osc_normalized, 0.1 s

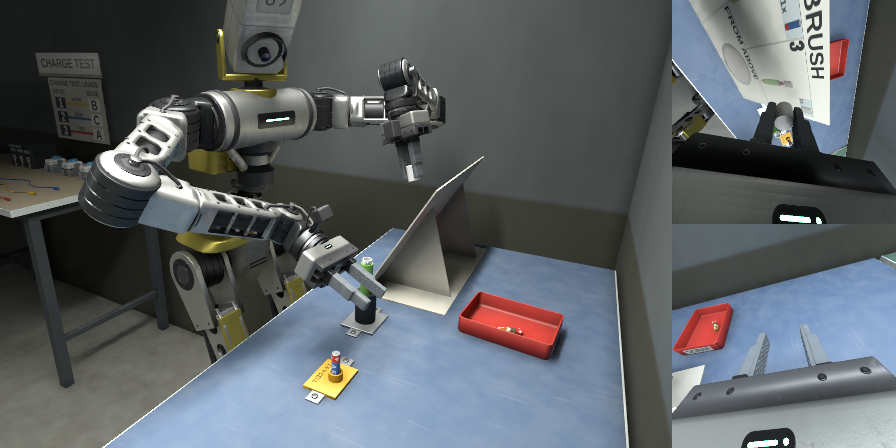R 484 -178 132, 91 2 -41, 5 -100 4, 44. L 400 110 276, 33 -10 -94, 87 -35 34, 23. Base. Camera 830 -745 489, -56 76 -33, 80 60 2

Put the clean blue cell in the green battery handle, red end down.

[-0.079, -0.080, -0.073, 0.007, -0.049, -0.071, 0.20, 0.000, 0.000, 0.000, 0.000, 0.000, 0.000, 1.00, 0.000, 0.000, 0.000]
